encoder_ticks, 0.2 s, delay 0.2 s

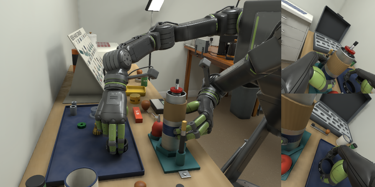R joints 79 16 -89 48 103 -49 -34, 644 -49 23, 0 0 -100, 53 85 0, 52, tips 15 13 124, 24 79 125, 6 81 125, -10 43 56, -22 42 51. L joints 90 -1 -127 102 31 -109 -144, 520 25 73, 90 -23 -38, -24 -97 0, 47, tips 15 -16 124, 23 -77 125, 6 -78 125, -10 -42 56, -22 -42 51. Torso joints 368. Base. Camera 859 405 350, -49 -80 -35, -86 51 3
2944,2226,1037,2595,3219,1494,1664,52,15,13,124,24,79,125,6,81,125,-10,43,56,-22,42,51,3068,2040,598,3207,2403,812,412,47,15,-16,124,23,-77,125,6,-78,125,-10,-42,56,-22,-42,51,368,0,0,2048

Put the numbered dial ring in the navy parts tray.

2944,2226,1037,2596,3219,1495,1664,57,15,10,124,24,82,126,6,84,126,-10,43,56,-22,42,51,3065,2037,597,3207,2404,809,414,32,15,-47,116,22,-61,122,6,-61,121,-10,-42,56,-21,-41,52,368,0,0,2048
